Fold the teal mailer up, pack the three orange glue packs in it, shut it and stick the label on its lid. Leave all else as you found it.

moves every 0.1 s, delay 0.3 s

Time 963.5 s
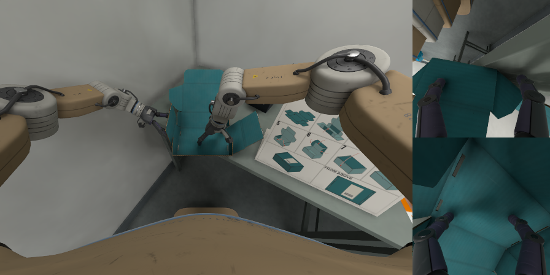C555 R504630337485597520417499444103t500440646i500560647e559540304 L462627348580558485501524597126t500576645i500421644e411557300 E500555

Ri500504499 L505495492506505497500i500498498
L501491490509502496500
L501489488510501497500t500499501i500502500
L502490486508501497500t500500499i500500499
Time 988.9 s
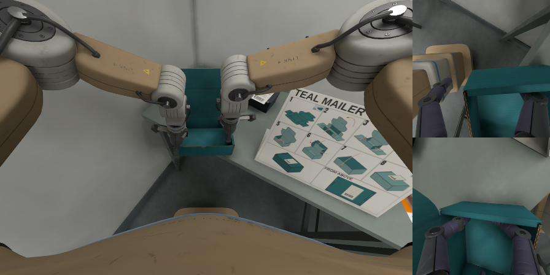C555 R520621336508597522499522403037t500471645i500525645e558527302 L471627320491600500502500600112t500565646i500436647e436525302 E500555

R502510498488501500500
Lt500500499
R501500498499500500500
hold
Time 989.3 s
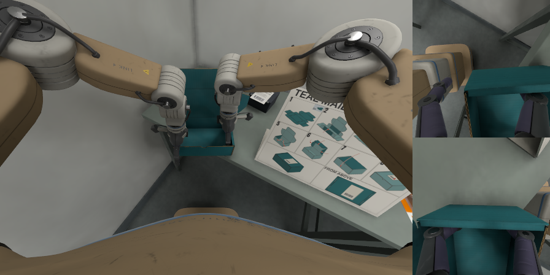C555 R521627335509600501498501400047t500468646i500531646e552533302 L471627320491600500502500600112t500565646i500436647e436525302 E500555

hold
R504500503 L498500503
R509503509500500500500 L496502510500499500500
R511503515 L497503516
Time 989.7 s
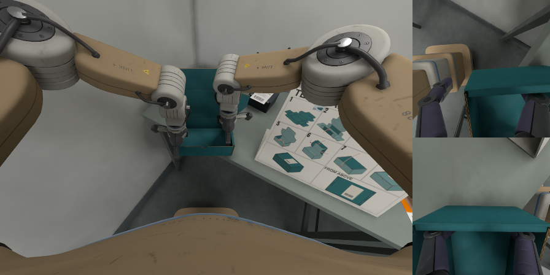C555 R521627335509600500499500400048t500467646i500531646e551533302 L471627320491600500502500600112t500565645i500436647e436525302 E500555

R510502519501500500500t500499501 L498502520t500499501
R509502522502501502500i500499501 L498501524500499501500
R508502524504501503500t500498501 L498501526
R509502526505501504500 L498501528e514515500
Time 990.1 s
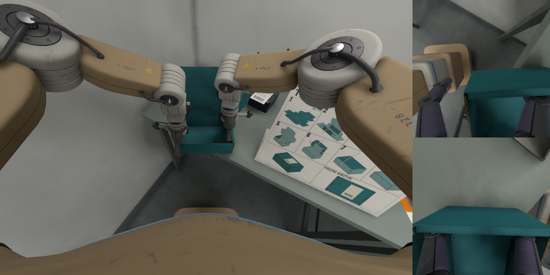C555 R522628341508600500500500400046t500469646i500532646e549535302 L471628326492600501503500600112t500565645i500436647e438527302 E500555

R509501527506501505500 L498502529499498501500e518521500
R508500520t500497500i500498500 L497501521e515518500
R507500510503501502500 Lt500501500e508512500
R505500503t500498500 L494500502500497500500
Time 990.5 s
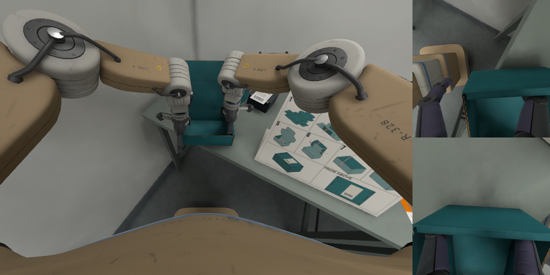C555 R523628351502600505498505400047t500469646i500533647e548538302 L472628337491600501505499600111t500563646i500436647e444531302 E500555

Ri500498500 Lt500501500
L494500499t500501500
Rt500497500 Lt500503500i500499500
R497497500502500502500t500496500i500500499 L502497498t500504500i500498500
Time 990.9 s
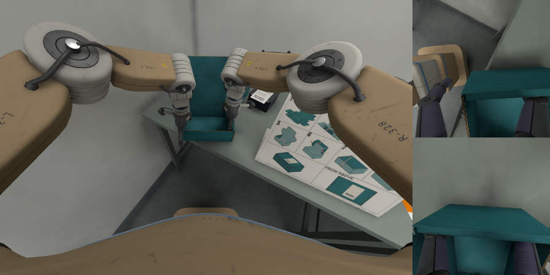C555 R524627353501600507498507400048t500468646i500532647e548538301 L473627340492600501506499600111t500564646i500436647e446532301 E500555

R486492499504500504500 L513492495t500504500e515507496
R482481497i500501500 L517486494t500503500e516502496
R489467495t500501500i500502500 L512482493t500499500i500501500
R496459493499499500500t500502500 L503480495t500498500
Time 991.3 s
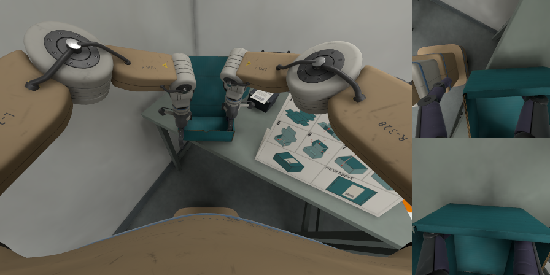C555 R522626353499600508497508400050t500464646i500531646e549537301 L475626339491600501504499600116t500567646i500434647e448533301 E500555

R500457492498499499500 L499480495t500497500i500501500
R503460488497498497500 L499480496t500497501i500503501
R509465482495497495500 L499480496t500494501i500508502
R515476474494496494500 L499480495500500499500t500496500i500504500
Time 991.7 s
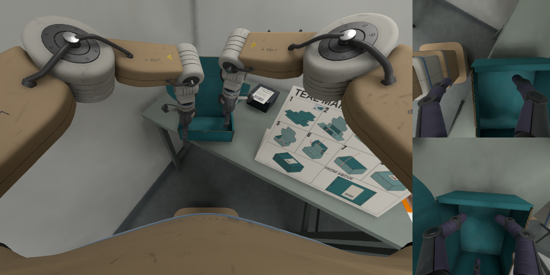C555 R518612352498600509498509400051t500465646i500533646e550527301 L477619338491600501503499600114t500566646i500435647e448529300 E500555

R521488468494496495500 L499480495500499498500t500496499i500503499
R525497464496496497500e536484502 L499480496499499498500t500501499i500498499
R527500464498495499500e543482500 L499480496499499498500t500497501i500505501
R526500464499495501500e544484497 L496481494500500498500t500492500i500504500
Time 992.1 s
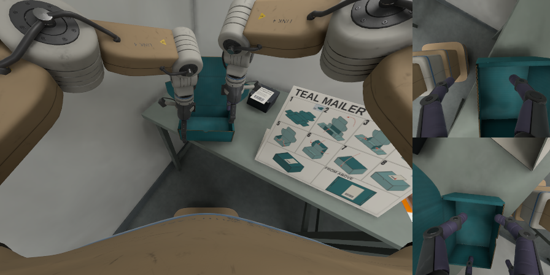C555 R524602343505600503504503400051t500466646i500533646e554518300 L477612337493600501503499600103t500561647i500441647e446524300 E500555

R525500463499495502500 L492482492500500498500t500495500i500508500e484485499
R524500464499495502500 L488487490500500498500t500491499i500509499e482486499
R524500465499496501500t500501500 L486491490500499498500t500501500i500502500e478489499
R524500465500496501500 L484495489500499498500t500496500i500507500
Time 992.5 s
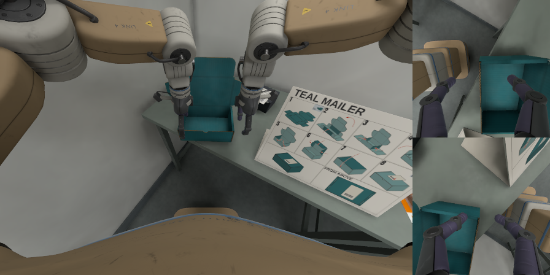C555 R534603329504600502511501401051t500466646i500533646e573512299 L476605335496600501502500600093t500555647i500445647e440518300 E500555

R524500465500495501500 L483498489499499498500t500495500i500505500
R518500473499496501500 L482499489499500498500t500490499i500509499
R508500487 L483500490500500498500t500491500i500505500
R501499496 L482500490500500498500t500492500i500504500
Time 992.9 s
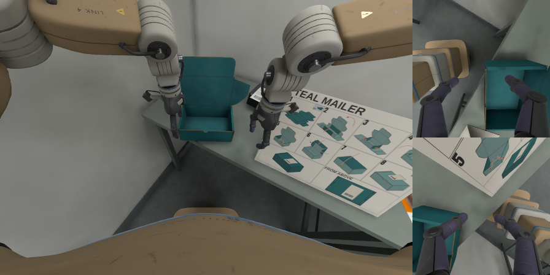C555 R545603315502600503517503401050t500466646i500533646e589510295 L470602331498600500501500600082t500551646i500452647e430514299 E500555

L482501490500499498500t500494500i500505500
R499499499500500500500 L482500489499499498500i500505500
L483500489t500496500i500505500
L487499491500500499500t500497500i500505500
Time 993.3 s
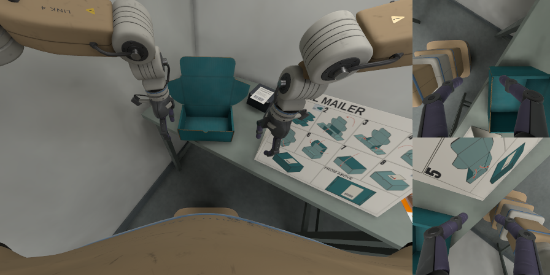C555 R547603312501600502518501402050t500466646i500533646e592510294 L463603328501600501500499600066t500540646i500458647e419514299 E500555

L494499495500500499500t500497500i500505500
L499499498t500493499i500510498
Lt500497500i500504500
Lt500501500i500499500
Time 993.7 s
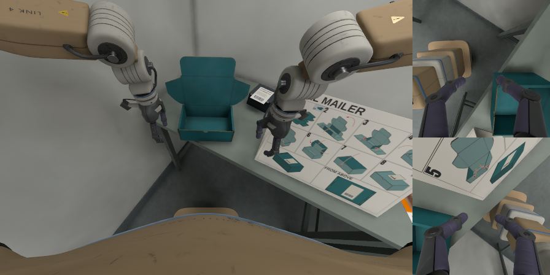C555 R547603312501600502518502402050t500466646i500533646e592511294 L458603325503600500500500600056t500536646i500464647e413514298 E500555

hold
hold
L498498498
hold
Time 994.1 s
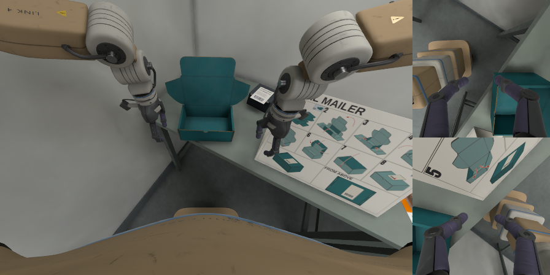C555 R547603312501600502518501402050t500466646i500533646e592511294 L458603325503600500500500600051t500535646i500467646e413515298 E500555

hold
hold
R500498499 L500498499
R500493499e502502503 L500493499e500501502
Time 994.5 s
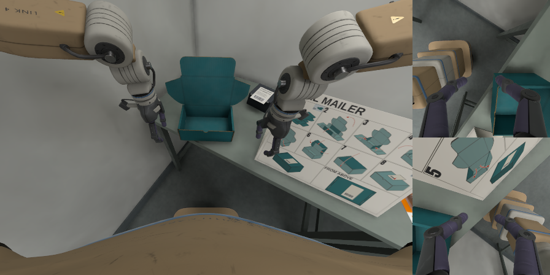C555 R547603312501600502518502402050t500466646i500533646e592511294 L458603325503600500500500600053t500535646i500466646e412514298 E500555

R500485499e504502505 L500485499e499499504
R500477498e505499506 L500477499e498494504
R500473498e503495505 L500473498e499490503
R500470498e502492503 L500471498e500488502
R500473499e501491503 L500473498e501488502
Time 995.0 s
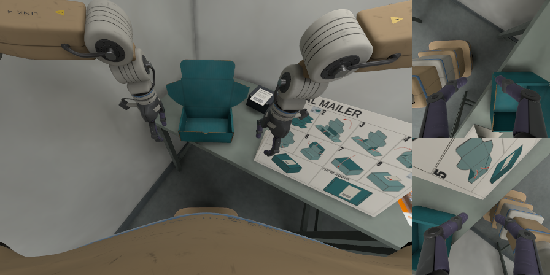C555 R547603312501600502518502402050t500466646i500533646e594515296 L458603325503600500500500600053t500535646i500466646e411518299 E500555

R500477499e500490503 L499477499e501489502
R500480499e499487502 L499480499e501488502
R499485498e498487502 L500486499e502489502
L500493498
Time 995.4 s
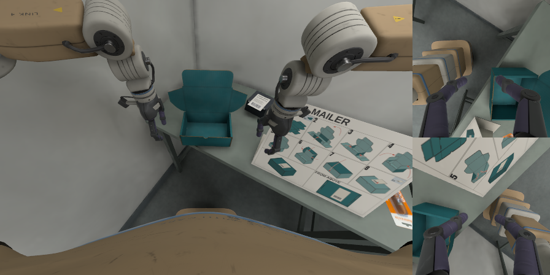C555 R547601312501600502518501402050t500466646i500533646e595521297 L458601325503600500500500600053t500535646i500466646e411522300 E500555

hold
R500499499
hold
hold
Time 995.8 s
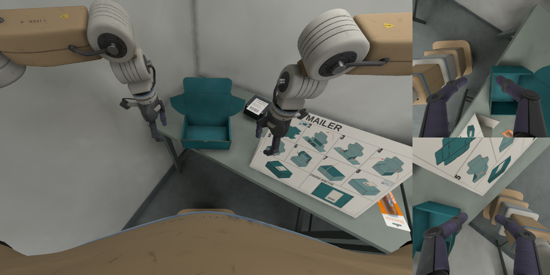C555 R547603312501600502518501402050t500466646i500533646e595522298 L458603325503600500500500600053t500535646i500466646e411524300 E500555

B501500501
B506501505
B515502512
B524503520
B531503525
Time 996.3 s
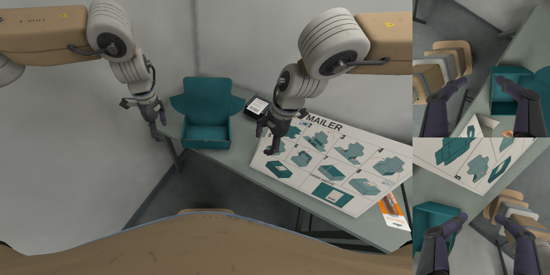C555 R547603312501600502518502402050t500466646i500533646e594522299 L458603326503600500500500600053t500535646i500466646e410524301 E500555

B535504528
B537504530
B534504528
B528504523
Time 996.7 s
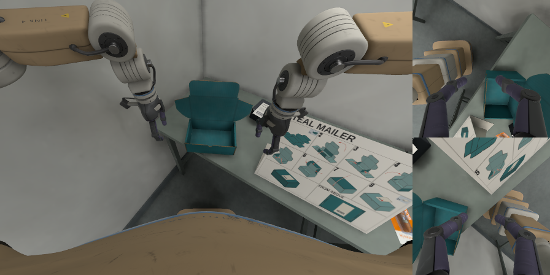C555 R547603313501600502518501402050t500466646i500533646e593522301 L458603326503600500500500600053t500535646i500466646e410524302 E500555

B521503517
B511501509
hold
hold
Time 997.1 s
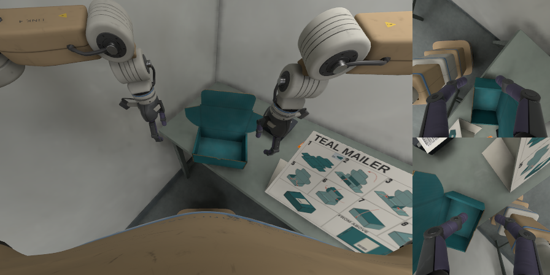C555 R547603312501600502519501402050t500466646i500533646e594522298 L458603325503600500500500600053t500535646i500466646e410524300 E500555

hold
hold
hold
hold
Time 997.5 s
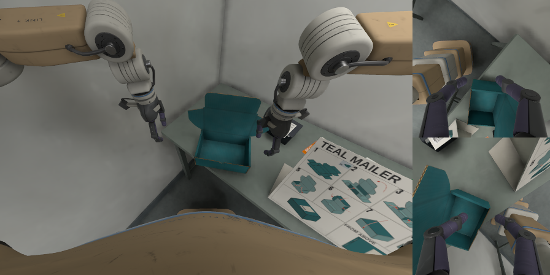C555 R547603312501600502519502402050t500466646i500533646e595522297 L458602325503600500500500600053t500535646i500466646e410524300 E500555

hold
R517492509500498499500e508487493
R534484520500496499500e517474484
R543481525501495499500e518469480
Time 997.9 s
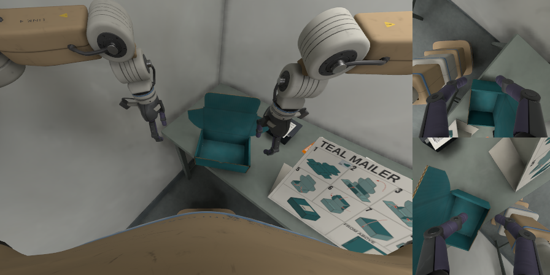C555 R547603312501600502518501402050t500466646i500533646e595522297 L458603325503600500500500600053t500535646i500466646e411524300 E500555

R544481526501495499500e512470481
R543483525501495499500e507475484
R544487524501495498500e506485488
R546498519501495498500e509498493
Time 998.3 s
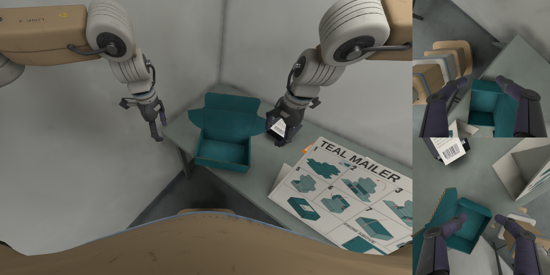C555 R560598321502600502524501403050t500466646i500533646e601510290 L458603325503600500500500600053t500535646i500466646e410524300 E500555

R546509515501495498500e513510497
R546520510501495498500e516518499
R543527505501495497500
R542530502501495497500
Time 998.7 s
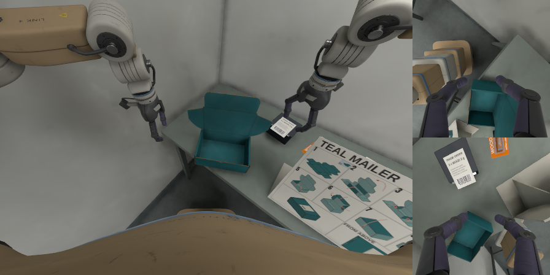C555 R579595330504600503531501405050t500466646i500533646e606508286 L458603325503600500500500600053t500535646i500466646e411524300 E500555

R541530501501495498500e516524498
R541529499501495498500e517529497
R541530499501495498500e516530496
R541530499501495498500e513528496
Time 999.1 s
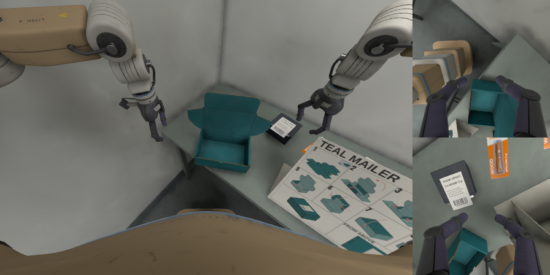C555 R597606333506600503538501407050t500466646i500533646e613517284 L458603325503600500500500600053t500535646i500466646e410524300 E500555

R542530498501495498500e510526497
R541529498501495498500e508526497
R542529498501495498500e506527498
R542530499501495498500
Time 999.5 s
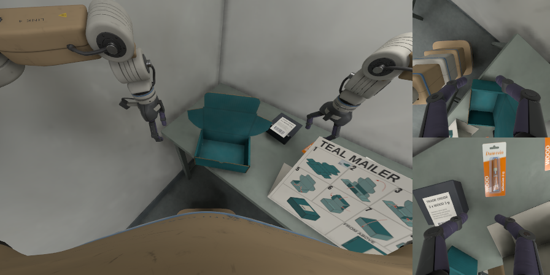C555 R615620334508600504544501410050t500466646i500533646e620528282 L458603325503600500500500600053t500535646i500466646e410524300 E500555

R539527499501495498500
R524516499
R508504499
R499498499
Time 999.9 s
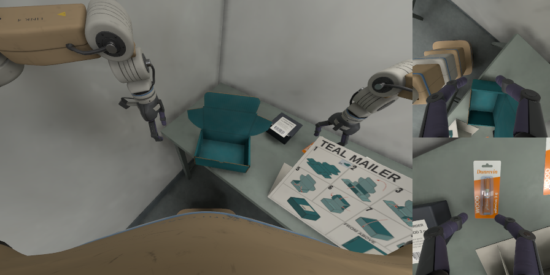C555 R632632333509599505550500414050t500466646i500533646e621538282 L458602325503600500500500600053t500535646i500466646e410524300 E500555

hold
hold
hold
R498498498
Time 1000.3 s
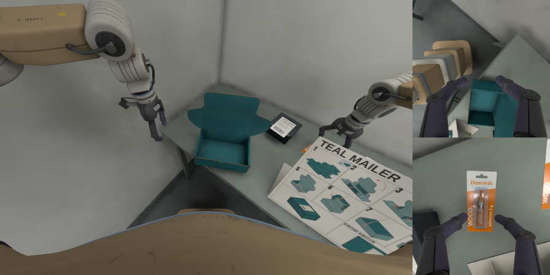C555 R637635334510599506552500415050t500466646i500533646e621539282 L457602325503600500500500600053t500535646i500466646e410524300 E500555

hold
hold
hold
R499515498t500502500i500498500
R500531497t500506499i500493499
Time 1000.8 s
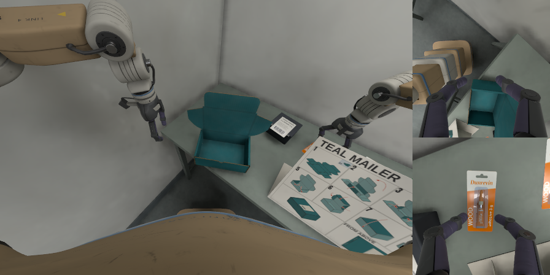C555 R637635334510599506552500415050t500466646i500533646e621539281 L458602325503600500500500600053t500535646i500466646e410524300 E500555

R500534498501499500500t500505500i500495500
R500525499t500504500i500496500
R499512498t500502500i500498500
Rt500506499i500492499
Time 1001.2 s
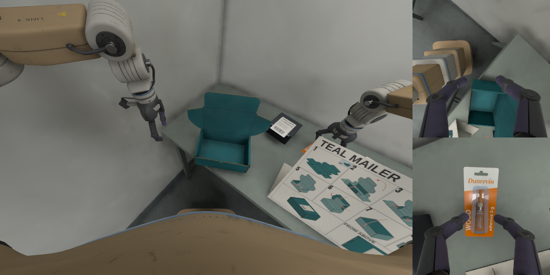C555 R637645333510599506552500415041t500471646i500529646e619545283 L458602325503600500500500600053t500535646i500466646e410524300 E500555

Rt500502500i500498500
R499498499t500505499i500493499
Rt500504501i500497501
hold
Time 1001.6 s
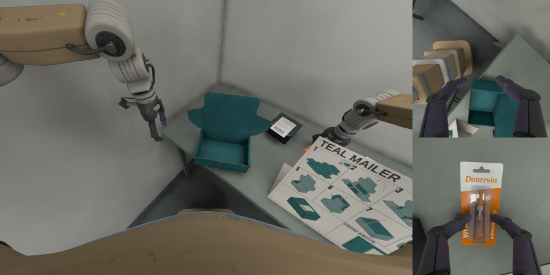C555 R637649333510599507553500415032t500475646i500524646e619547283 L458602325503600500500500600053t500535646i500466646e410524300 E500555

Rt500504501i500497501
Rt500505500i500496500
Rt500506500i500495500
Rt500506500i500495500
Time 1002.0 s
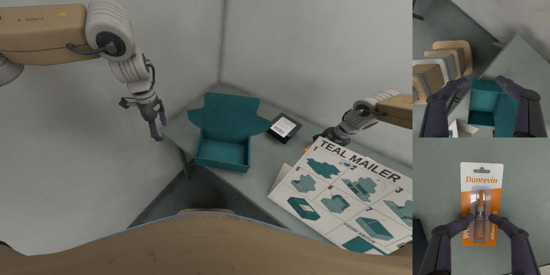C555 R637649333510599507553501415025t500480646i500521647e618548283 L458602325503600500500500600053t500535646i500466646e410524300 E500555

Rt500502499i500499499
Rt500504498i500493498
Rt500507496i500488495
Rt500509496i500486495
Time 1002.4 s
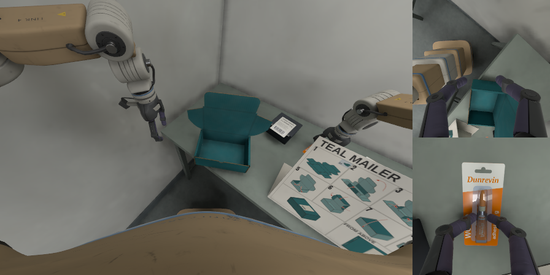C555 R637649333510599507553501415018t500484647i500519647e618548283 L458602325503600500500500600053t500535646i500466646e410524300 E500555

hold
hold
R498486498
R497473498
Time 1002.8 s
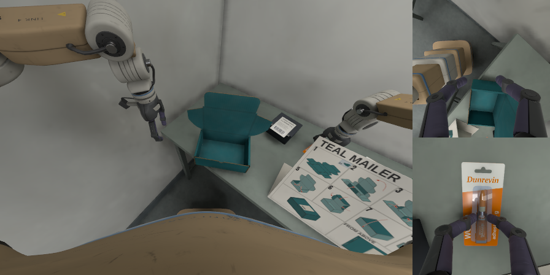C555 R637649333510599507553501415016t500485646i500517646e618548283 L458602325503600500500500600053t500535646i500466646e410524300 E500555

R491460498499502500500
R483454497498504500500
R472454497498505501500
R464459496498506502500
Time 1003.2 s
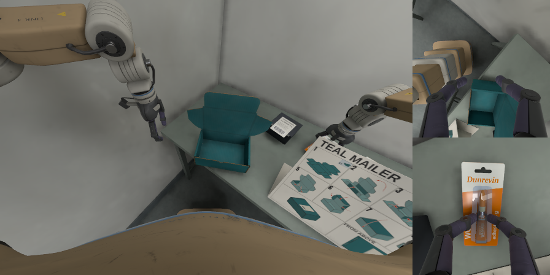C555 R636640333510599507552500415016t500485646i500517646e621542282 L457602325503600500500500600053t500535646i500466646e410524300 E500555

R458463496498507502500
R456465496498508502500
R453465496498508502500e488479509
R453465496498508502500e484475511
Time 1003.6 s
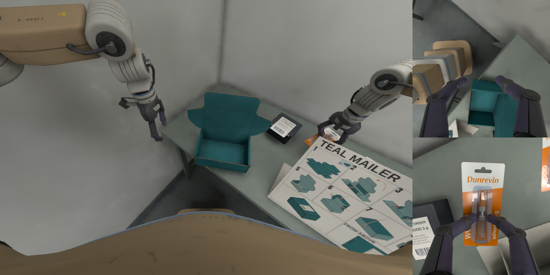C555 R623624332509600504545500411016t500485646i500517646e622532280 L458602325503600500500500600053t500535646i500466646e410524300 E500555

R455465495498508502500e482472510
R455464495499508503500e481472509
R456464495499508503500e480471507
R455463495500508503500e478472507
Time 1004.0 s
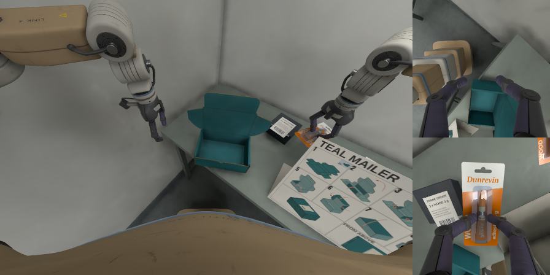C555 R604610331507600502534499406016t500485646i500517646e618523282 L458603325503600500500500600053t500535646i500466646e410524300 E500555

R454467494500508502500e476473506
R452472492500507502500e476478507
R448481489500508503500e476483508
R448492485500508503500e477488509
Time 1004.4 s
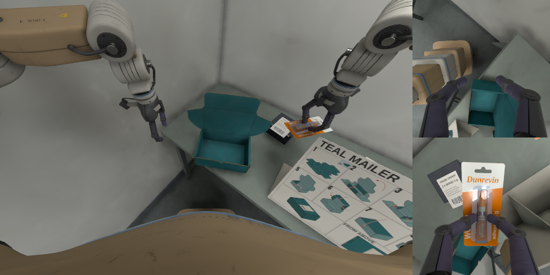C555 R587596330504600501524501403016t500485646i500517646e610511284 L458603325503600500500500600053t500535646i500466646e410524300 E500555

R447501482500508503500e478495511
R448507481500508503500e478502514
R448512482500509503500
R449516485500509503500
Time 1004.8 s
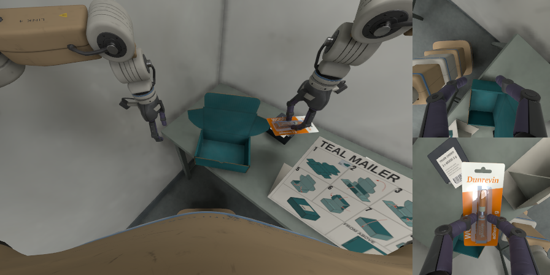C555 R566592324501600502513501401016t500485646i500517646e602505287 L458603325503600500500500600053t500535646i500466646e411524300 E500555

R450521491500509503500
R452526497500509503500
R456530502499509502500
R458533505499509502500
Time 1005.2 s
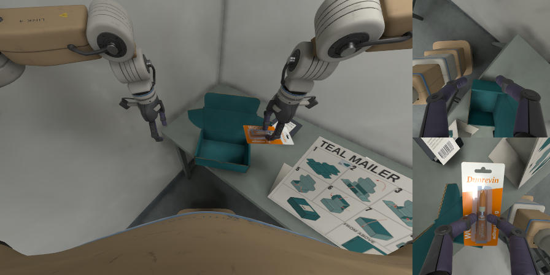C555 R545599319498600502500502400016t500485646i500517646e591509294 L458603326503600500500500600053t500535646i500466646e411524300 E500555

R460534507500509502500
R463532507501509502500
R476521504
R491507501501502501500
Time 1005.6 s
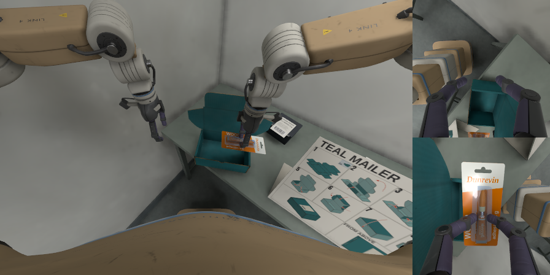C555 R527613321496600500487500401016t500485646i500517646e575520301 L458603325503600500500500600053t500535646i500466646e411524300 E500555

hold
R502498499
hold
hold
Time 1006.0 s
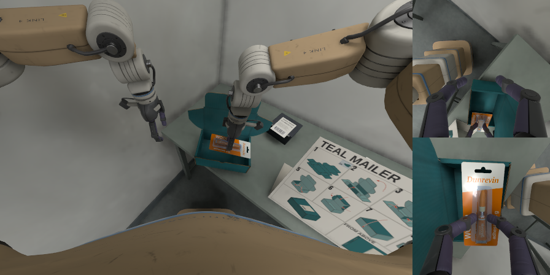C555 R521618322495600501482500402016t500485646i500517646e569524303 L458603325503600500500500600053t500535646i500466646e411524300 E500555

R502499499
R503499499
hold
hold
R501499499
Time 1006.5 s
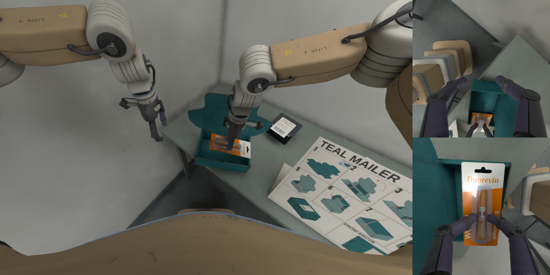C555 R521618322495600501482500402016t500485646i500517646e570524303 L458603325503600500500500600053t500535646i500466646e411524300 E500555

hold
R497503500499500500500t500508498i500486495
R486515504497500499500
R478528506494500498500
R481538502494500497500
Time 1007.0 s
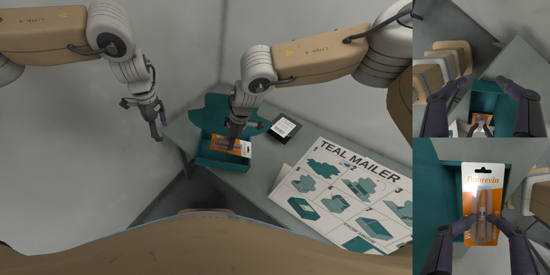C555 R521619322495600501482500402016t500485646i500517646e569525303 L458603325503600500500500600053t500535646i500466646e411524300 E500555

R489541497494500497500
R496542495494501498500
R499538496495501499500
R501529497
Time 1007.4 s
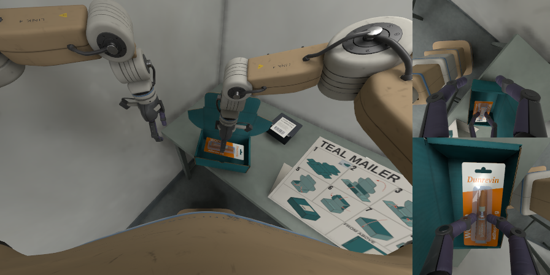C555 R515631324499600493482493402016t500484646i500517646e555537303 L458603325503600500500500600053t500535646i500466646e411524300 E500555

R501521498499500500500
R502510498
hold
hold
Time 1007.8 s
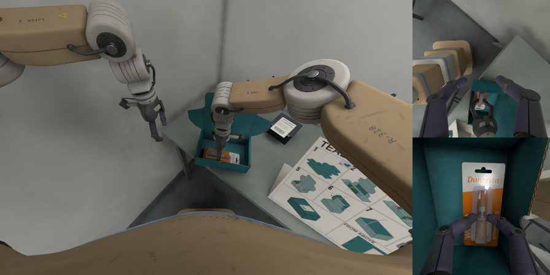C555 R514646323500599486481487403016t500484646i500517646e548547301 L458603325503600500500500600053t500535646i500466646e411524300 E500555

R501499499
hold
hold
hold
